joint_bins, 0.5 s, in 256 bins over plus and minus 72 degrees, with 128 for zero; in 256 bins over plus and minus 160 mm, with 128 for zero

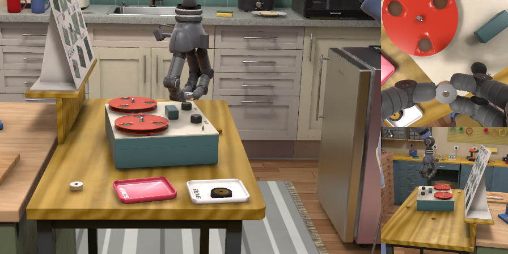R joints 131 13 -113 114 -63 31 -61, 621 68 154, 0 0 -100, -33 -94 0, 15, tips 0 -21 158, 15 16 159, -15 17 159. Torso joints 548. Base. Camera 355 1443 512, 18 -94 -29, -98 -19 2

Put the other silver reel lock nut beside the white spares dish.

117 119 139 136 125 117 214 1 128 128 128 128 128 128 128 127 127 129 128 128 128
